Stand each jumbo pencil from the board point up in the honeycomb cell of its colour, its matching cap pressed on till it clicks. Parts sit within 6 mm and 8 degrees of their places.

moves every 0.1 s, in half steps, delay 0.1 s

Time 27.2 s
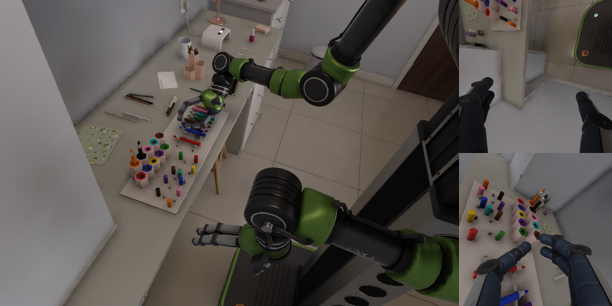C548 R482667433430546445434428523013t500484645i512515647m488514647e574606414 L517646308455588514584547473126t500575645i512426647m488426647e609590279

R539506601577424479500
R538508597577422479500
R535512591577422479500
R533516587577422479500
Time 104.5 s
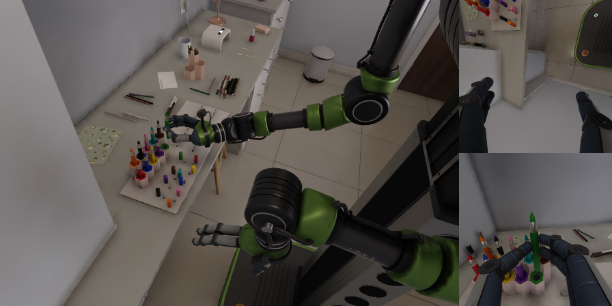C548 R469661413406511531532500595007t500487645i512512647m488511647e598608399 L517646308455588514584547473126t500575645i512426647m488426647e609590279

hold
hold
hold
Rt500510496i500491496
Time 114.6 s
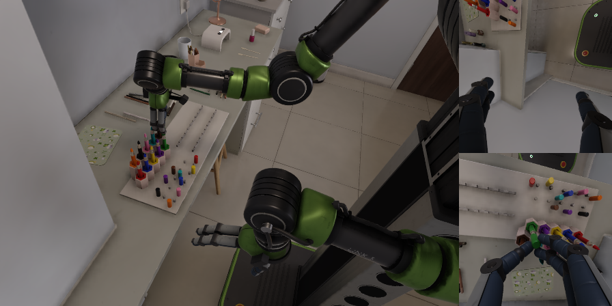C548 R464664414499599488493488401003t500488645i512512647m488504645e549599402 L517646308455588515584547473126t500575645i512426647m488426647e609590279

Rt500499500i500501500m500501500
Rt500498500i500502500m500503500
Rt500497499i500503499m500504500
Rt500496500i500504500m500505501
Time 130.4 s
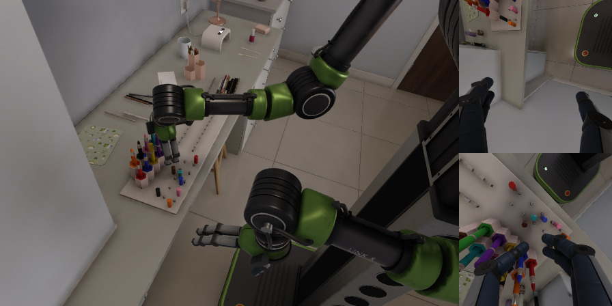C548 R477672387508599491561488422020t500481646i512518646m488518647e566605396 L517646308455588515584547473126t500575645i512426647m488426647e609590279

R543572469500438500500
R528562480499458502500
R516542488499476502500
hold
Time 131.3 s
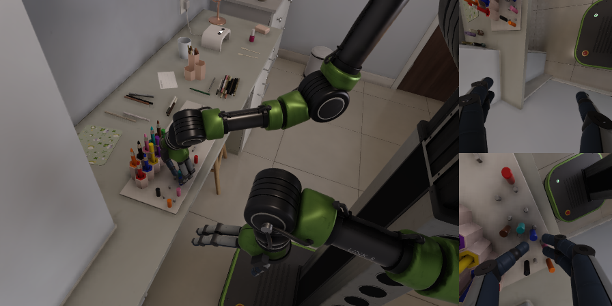C548 R481682383510599493578488439020t500481646i512518646m488518647e572606396 L517646308455588515584547473126t500575645i512426647m488426647e609590279

R503528503
R503534503
R502530501t500504500i500496500m500496500
R503520500t500505500i500495500m500495500
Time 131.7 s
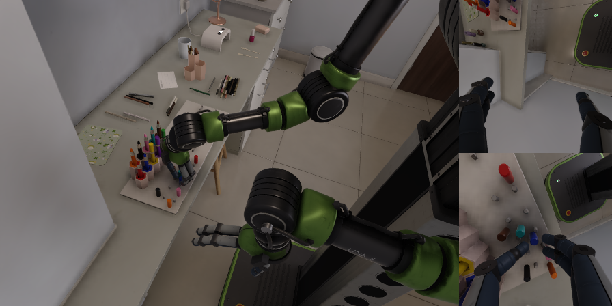C548 R482686384510599493578488439017t500483646i512517647m488516647e571606396 L517646308455588515584547473126t500575645i512426647m488426647e609590279

R501512498t500505500i500495500m500495500
Rt500505500i500495500m500495500
Rt500505500i500495500m500495500
Rt500500499i500499500m500495500
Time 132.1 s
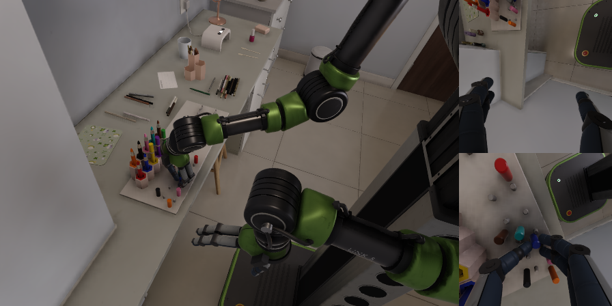C548 R482687383510599493578488439008t500487646i512513647m488511647e571606396 L517646308455588515584547473126t500575645i512426647m488426647e609590279

R502500501t500499500m500494500
Rm500494500
Rt500504499i500497499m500499499
Rt500508497i500495498m500498498
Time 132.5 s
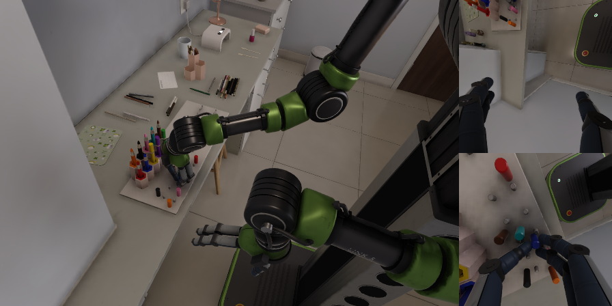C548 R482687383510599493578488439006t500486646i512513647m488505647e571606396 L517646308455588515584547473126t500575645i512426647m488426647e609590279

hold
R502496501i500494498
R500478500t500504499i500493498
R499454502500502500500
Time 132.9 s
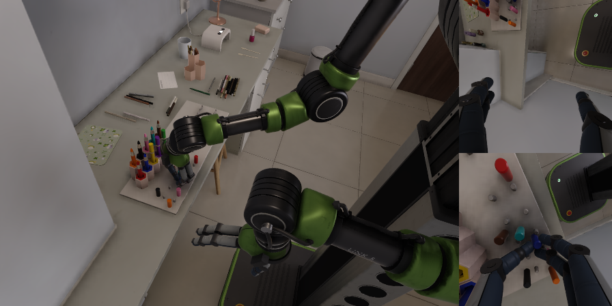C548 R481686384510599493578488439003t500489645i512513647m488505645e571606396 L517646308455588515584547473126t500575645i512426647m488426647e609590279

R490422502500512500500
R482394505500528500500
R464376508500552500500
R447370515500576500500
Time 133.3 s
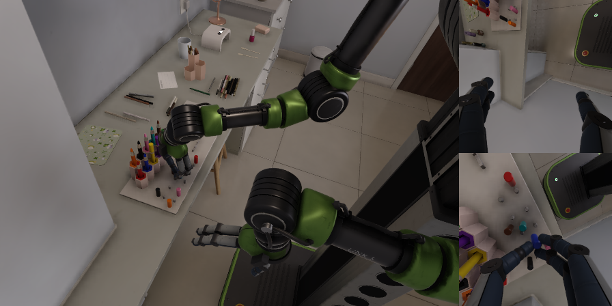C548 R479673384508599492571488430003t500489645i512513647m488505645e570606396 L517646308455588515584547473126t500575645i512426647m488426647e609590279

R429382518500594500500
R418398521500604500500
R411424523501604498500
R411448523501598498500
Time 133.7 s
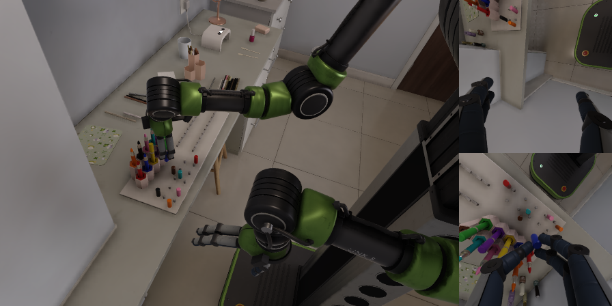C548 R467657387503599488528488405003t500489645i512513647m488505645e555601394 L517646308455588515584547473126t500575645i512426647m488426647e609590279

R419474522501576498500
R432494520500550500500
R454504513500526500500
R476504509500512500500
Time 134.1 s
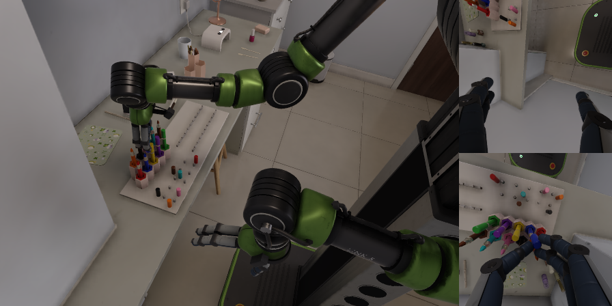C548 R456655390500599488495488401003t500489645i512513647m488505645e540594393 L517646308455588515584547473126t500575645i512426647m488426647e609590279

hold
hold
hold
hold
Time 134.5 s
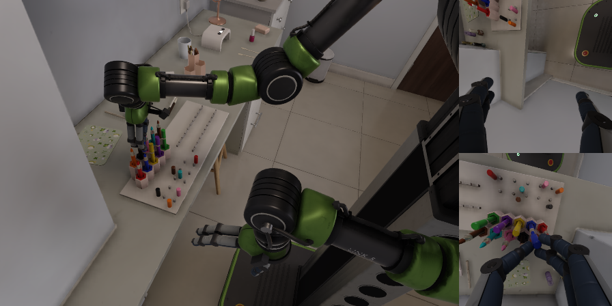C548 R454655390499599488493488401003t500489645i512513647m488505645e539593393 L517646308455588515584547473126t500575645i512426647m488426647e609590279

R497510500
R497524500
R497538500
R500546500
R502544501
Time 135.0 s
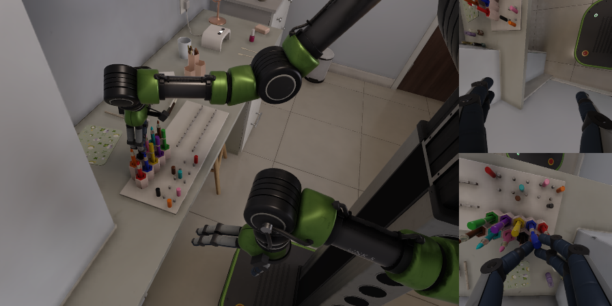C548 R454659390500599488493488401003t500489645i512513647m488505645e537592393 L517646308455588515584547473126t500575645i512426647m488426647e609590279

R503538500t500503499i500494498
R503526500t500501500i500498500
Rt500499500i500501500m500501500
Rt500498500i500502500m500503500
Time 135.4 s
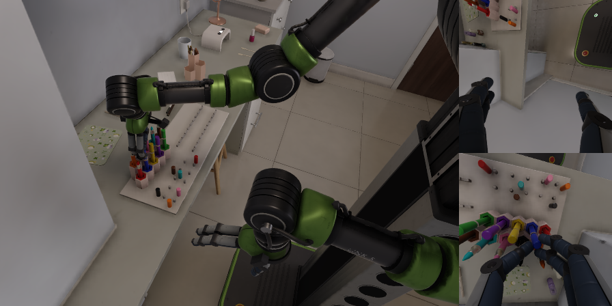C548 R454665390500599488493488401004t500488646i512514648m488505645e537591393 L517646308455588515584547473126t500575645i512426647m488426647e609590279

Rt500497499i500503499m500504500
Rt500496500i500504500m500505500
Ri500503500m500506500
Ri500501500m500506501
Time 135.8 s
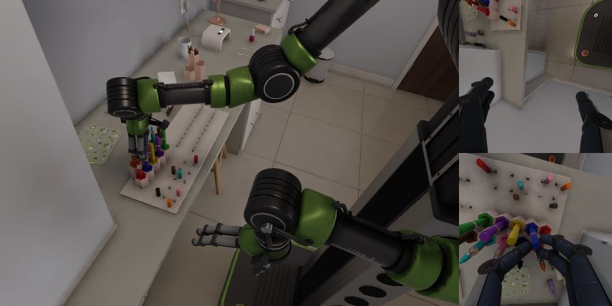C548 R454665390499599488493488401011t500485645i512517647m488509645e537591392 L517646308455588515584547473126t500575645i512426647m488426647e609590279

Ri500499499m500505501
Rt500499500m500504501
Ri500499500
hold
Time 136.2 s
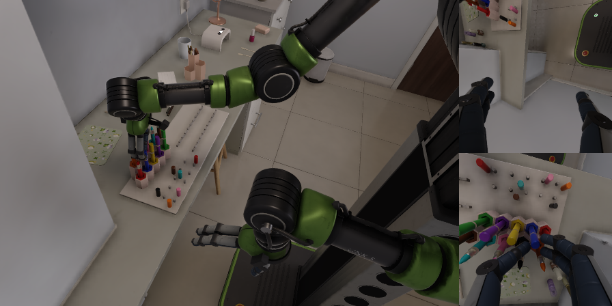C548 R454665390499599488493488401016t500483645i512516647m488515646e537591393 L517646308455588515584547473126t500575645i512426647m488426647e609590279

hold
R507482498
R514468496t500498500i500502500m500503501
R538458502500506500500
R566460510500510500500m500502500
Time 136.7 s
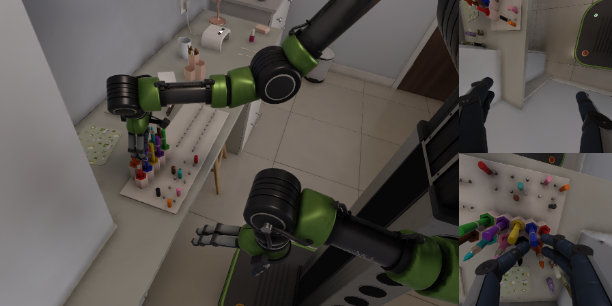C548 R456661390499599488492488401019t500481645i512518647m488518647e539593393 L517646308455588515584547473126t500575645i512426647m488426647e609590279

R592480522500516500500
R610504535500520500500
R616528543500520500500
R615544550500520500500
